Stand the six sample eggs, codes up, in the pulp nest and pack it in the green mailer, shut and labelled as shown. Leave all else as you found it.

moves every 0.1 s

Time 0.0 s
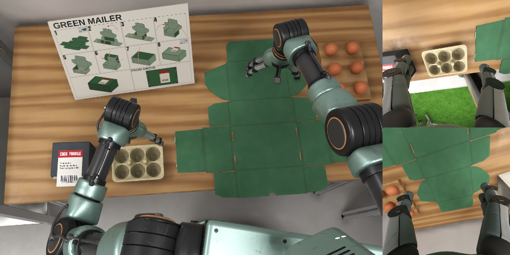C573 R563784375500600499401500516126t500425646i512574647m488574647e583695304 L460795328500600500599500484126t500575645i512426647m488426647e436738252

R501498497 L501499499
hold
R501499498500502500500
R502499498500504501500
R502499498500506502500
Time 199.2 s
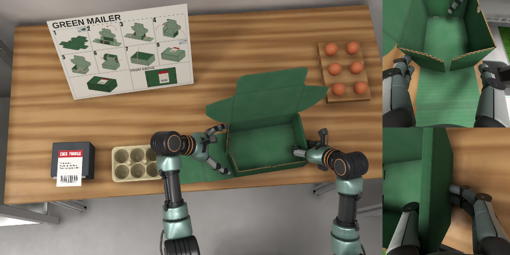C573 R590827329465583543593528523006t500490642i512513644m488514644e615815234 L528817325575565507509501400126t500572646i512427646m488429647e495801245

Rt500506498i500496500 L500485487500501497500t500495500m500505500
R500505498499500501500 L500482486500501496500t500496500i500507501m500505500
L501481487501500497500i500507501m500505500
Rt500508497m500495499 L503482488501500497500t500497500i500507501m500505500
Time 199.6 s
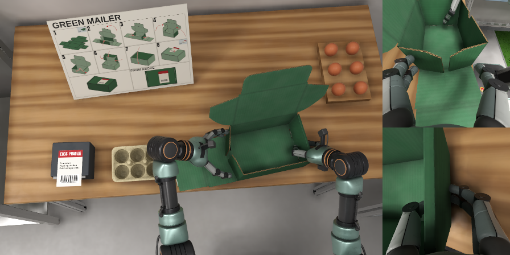C573 R590828329464583542593529523006t500490642i512512645m488514644e616815234 L528810320578562508510501400116t500567646i512432646m488436647e492803242

L506482490501500496500t500498500i500500501m500505500
L509483493500501496500t500498500i500498500m500505500
L512484495500501497500t500498500m500505500
Ri500495499m500493499 L516485498501500497500t500497500m500505500
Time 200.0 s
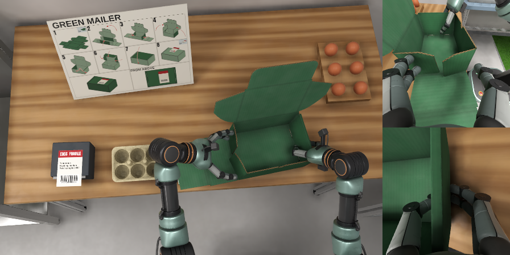C573 R590828329464583543593529523005t500491642i512513645m488514645e616815234 L532804317581558508509501400111t500564646i512431646m488442647e492804241

L518488501501500496500t500497499m500505500
L519490503501500496500t500497500m500505500
L519492505500500497500t500497500m500505500
L521494505500500497500m500505500
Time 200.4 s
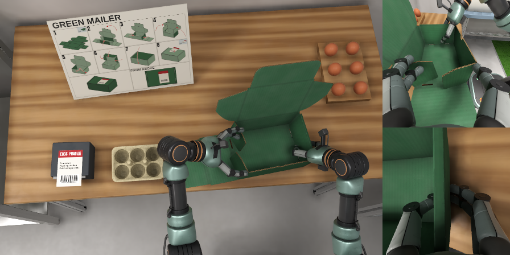C573 R591828329464583543593528523005t500491642i512513646m488513645e616815234 L539800318584554509510501400106t500562645i512431646m488447647e497804242

L521495506501500497500t500497500m500505500
Ri500493498 L523497507501499496500m500505500
L525499508501498496500t500492501m500505500
Ri500492497m500491497 L527501509501498496500t500489502m500505500
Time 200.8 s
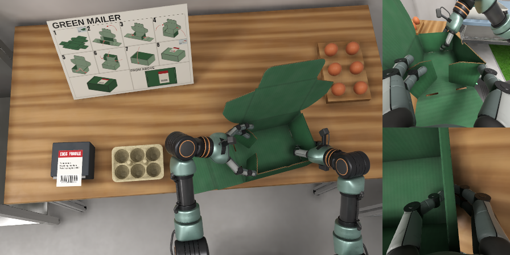C573 R591828329464583542593528523005t500493642i512515646m488516646e617815234 L546797320587549506507500400113t500573641i512431646m488454646e502803245

Rt500504498i500491496 L527503510502497497500t500488503m500505500
Rt500503499i500489496m500488496 L527504511503496497500t500487504m500505500
Ri500490496m500489496 L528507511503495497500t500484506m500505500
L529508511503494497500t500480508m500505500
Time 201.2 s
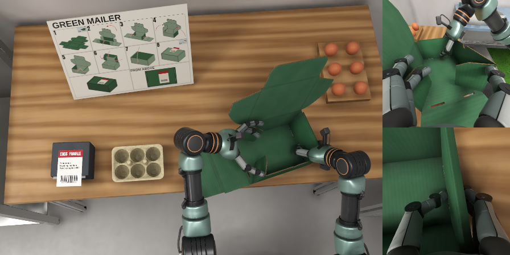C573 R592827330465583542593528524006t500495641i512518647m488519647e618815235 L553796322589545505505499400120t500584637i512431646m488465647e507801248

Rm500487496 L532510512503494497500t500479508m500505500
L536510514503494496500t500478509m500505500
L537512514503493496500t500475511m500505500
L537514514504490497500t500471513m500505500
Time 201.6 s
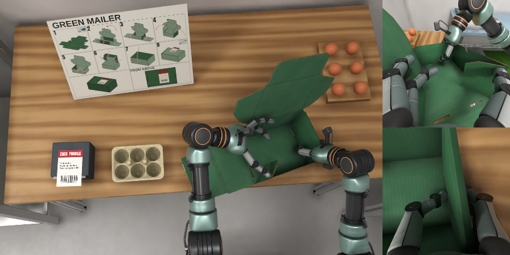C573 R593828330462583541592530526005t500496641i512518647m488519646e621815236 L559796324591541499500498400126t500597631i512432647m488477646e511799251

L538515515504488497500t500469514m500505500
L541516517505487496500t500467517m500504501
L543517518505486496500t500466519m500503501
L545519518506484496500t500470521m500503501
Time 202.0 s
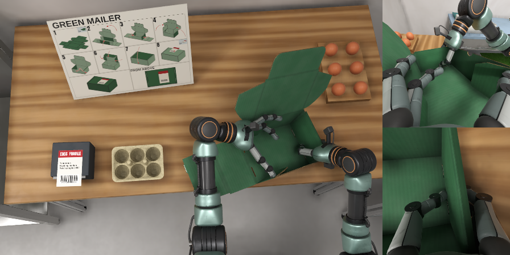C573 R595828330461583540592530526004t500495641i512516646m488516646e623815236 L565795327592538496497496400126t500607622i512434648m488488646e514795254

L548521518506484496500m500504500
R501501502500500501500 L502501501499500500500m500505500
Lm500504500
R495502501i500490497 Lt500470519i500499500m500501500
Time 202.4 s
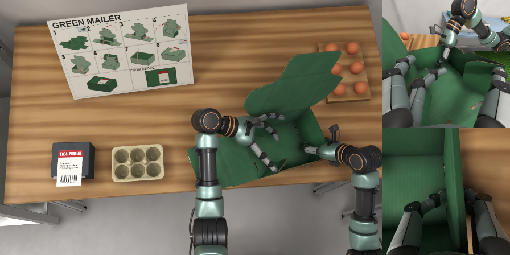C573 R598828332458582540590533528004t500494642i512516646m488515646e629815237 L566795327591539488490493401116t500597633i512433647m488495646e514791257

Rt500504498m500492498 Lt500476513i500501500
L504504502504492499500i500501500
R495502496499501499500t500503499m500489497 L505504503t500473515i500503501m500501499
Ri500489496
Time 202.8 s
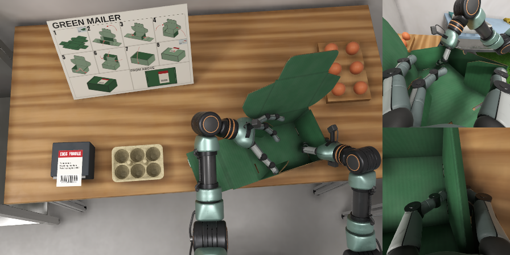C573 R597828332461583540591530527004t500494642i512516646m488516646e626815237 L566795327592538490492493401115t500597632i512436648m488495645e514793256

hold
hold
L498501504
L490498505
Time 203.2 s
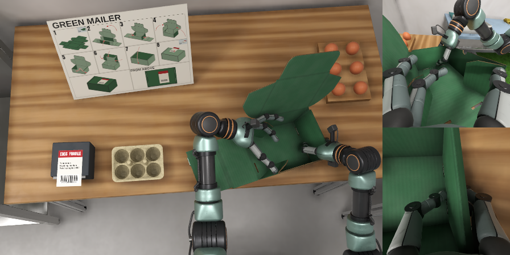C573 R597828332461583541591530527004t500494642i512516646m488515646e626815237 L564794327592538491493493400111t500594634i512437648m488496645e514793256

L479493506
Rm500490497 L469489506
Rt500504498m500491497 L464484506t500480510
Ri500490497m500493498 L463480505t500486506i500501500
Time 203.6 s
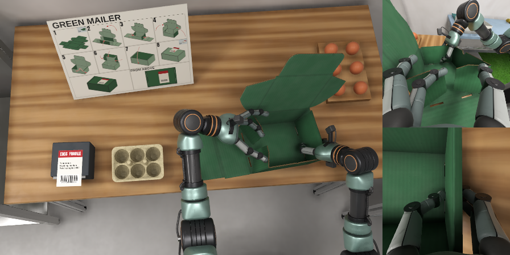C573 R596828331461583540592530526004t500492643i512515646m488513646e624815236 L553790330592538494496495400090t500573646i512437648m488496645e506791257

Rt500507497 L463477504t500493502i500502500m500501499
L466479504t500495501i500502500m500502499
L478486502t500492500i500505499m500506499
Lt500491500i500506499m500507499
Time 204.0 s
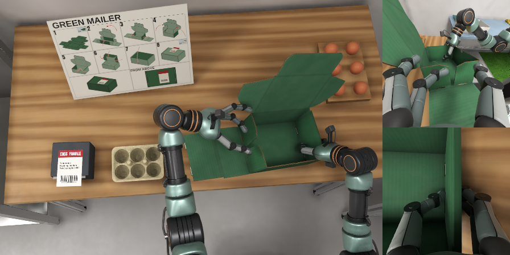C573 R596828331462583541592530526004t500492643i512515646m488513646e624815236 L540782331592538496497496400074t500563649i512444649m488499644e497786259

Lt500490499i500507499m500506499
Lt500489499i500509499
Lt500488499i500510499m500503499
R500499499500500500500 L500499499t500489499i500510499m500502499
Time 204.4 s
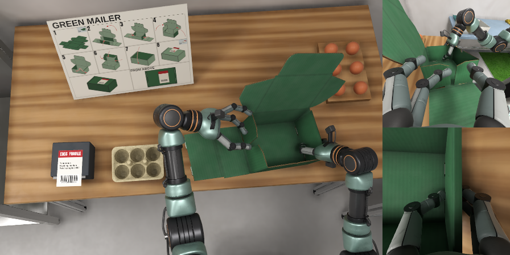C573 R596828331462583541592530526004t500492643i512515646m488513646e624815236 L540782331592538496497496400055t500551648i512453648m488504643e497786259

Lt500490498i500509499
Lt500492498i500508499
Lt500493498i500507499
Lt500493499i500508499
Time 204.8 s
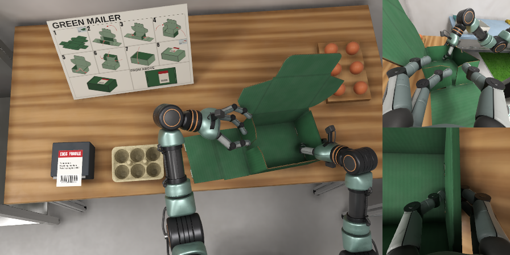C573 R596828331462583541592530525004t500492643i512514646m488513646e624815236 L540782331592538496497496400037t500539645i512464646m488505643e497786259

Lt500493499i500507499
Rt500508496m500493497 Lt500505501i500499501m500491504
Lt500495500i500504501
hold
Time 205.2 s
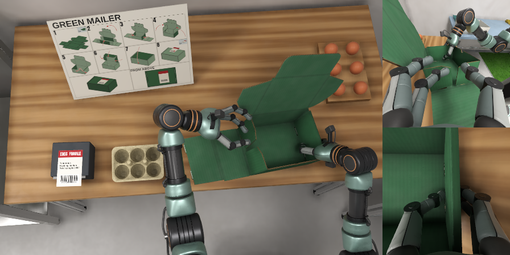C573 R596828331462583540592530525004t500492643i512514646m488513646e624815236 L540782331592538496497496400035t500535646i512468647m488498646e497786259

R504500501501499502500 L500497497499503500500t500495500i500505500
R507500502501498503500 L499495496497507501500t500495500i500505500
R506500501 L500495497497506501500t500495500i500505500
Lt500495500i500505500
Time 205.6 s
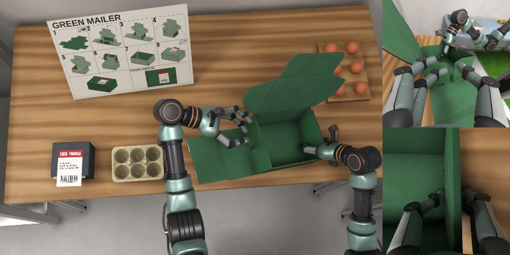C573 R598828332459582540591532527004t500492643i512514646m488513646e627815237 L540781331592538489491493401026t500528645i512474647m488496646e497782262

Lt500495500i500505500
R500499499 Lt500495500i500505500
Lt500495500i500505500
Lt500495500i500505500
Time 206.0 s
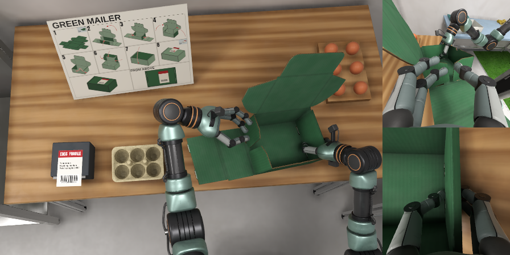C573 R598828332460582540591532527004t500492643i512514646m488513646e627815237 L540781331592538489491493401018t500523645i512480647m488496646e497782262

L501499498t500495500i500505500
Lt500495500i500505500
Lt500495500i500505500
Lt500495500i500505500
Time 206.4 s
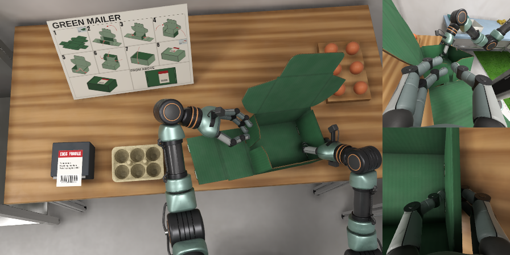C573 R598828332460582540591531527004t500492643i512514646m488513646e627815237 L540781330592538489491493401010t500517645i512485647m488496646e497782262

Lt500495500i500505500
Lt500495500i500505500
Lt500495500i500505500
R500499499501500498500 Lt500495500i500505500
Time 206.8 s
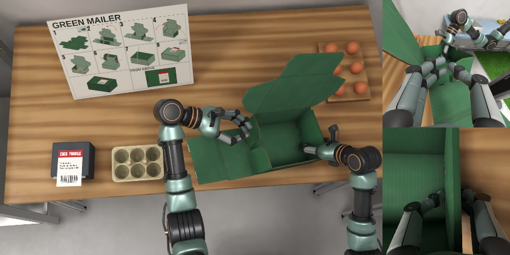C573 R598828332460582540591531527004t500492643i512514646m488513646e627815237 L540781330592538489491493401000t500511645i512491647m488496646e497782262

R499499499502500494500t500509496i500492498 Lt500495500i500505500
R497499498503500490500 Lt500495500i500504500
R496499498503500489500 Lt500496498i500504498m500503499
R497499498502500491500t500505498i500496499m500496499 Lt500491496i500507497m500507497
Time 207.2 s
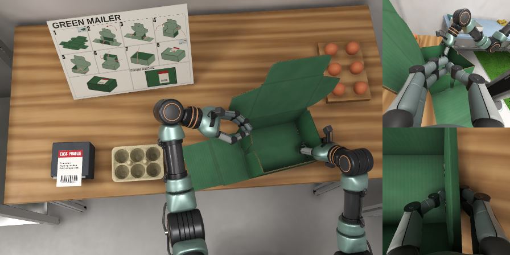C573 R597828332471586543594518528004t500492643i512514647m488513646e619815236 L540781330592538489491493401000t500506645i512496646m488497646e497782262

R499499499502500495500t500501500i500499500m500499500 Lt500489494i500509496m500509496
R500498499501499499500t500498500i500501500m500501500 Lt500494497i500505498m500505497
R500496498500499502500t500497500i500503500m500502500 Lt500499500i500501500m500501500
R501495498499499504500t500496499i500504499m500503499 Lm500501500
